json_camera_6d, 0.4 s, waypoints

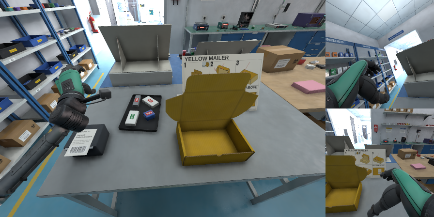R 446 37 266, -52 38 76, 29 -76 58, 96, tips 15 -12 123, 21 106 124, 4 106 125, -13 107 122, -28 104 102. L -295 -109 469, -15 -20 97, 43 87 24, 70, tips 15 -4 124, 21 -89 125, 4 -89 125, -12 -90 122, -28 -92 108. Base. Head 6 35. Camera 474, -1 -74 -67
{"right": {"position": [0.446, 0.037, 0.266], "rotation": [-0.803, -0.526, -0.281, 0.294, -0.759, 0.580], "gripper": 0.096, "thumb": [0.015, -0.012, 0.123], "index": [0.021, 0.106, 0.124], "middle": [0.004, 0.106, 0.125], "ring": [-0.013, 0.107, 0.122], "little": [-0.028, 0.104, 0.102]}, "left": {"position": [-0.295, -0.109, 0.469], "rotation": [0.889, -0.455, 0.041, 0.433, 0.868, 0.244], "gripper": 0.070, "thumb": [0.015, -0.004, 0.124], "index": [0.021, -0.089, 0.125], "middle": [0.004, -0.089, 0.125], "ring": [-0.012, -0.090, 0.122], "little": [-0.028, -0.092, 0.108]}, "base": [0.000, 0.000, 0.000], "head": [0.102, 0.608]}

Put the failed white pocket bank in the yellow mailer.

{"right": {"position": [0.446, 0.037, 0.266], "rotation": [-0.803, -0.526, -0.281, 0.294, -0.759, 0.580], "gripper": 0.096, "thumb": [0.015, -0.012, 0.123], "index": [0.021, 0.106, 0.124], "middle": [0.004, 0.106, 0.125], "ring": [-0.013, 0.107, 0.122], "little": [-0.028, 0.104, 0.102]}, "left": {"position": [-0.240, -0.104, 0.518], "rotation": [0.993, -0.081, 0.090, 0.080, 0.997, 0.015], "gripper": 0.070, "thumb": [0.015, -0.004, 0.124], "index": [0.021, -0.089, 0.125], "middle": [0.004, -0.090, 0.125], "ring": [-0.012, -0.090, 0.122], "little": [-0.028, -0.092, 0.109]}, "base": [0.000, 0.000, 0.000], "head": [0.104, 0.608]}
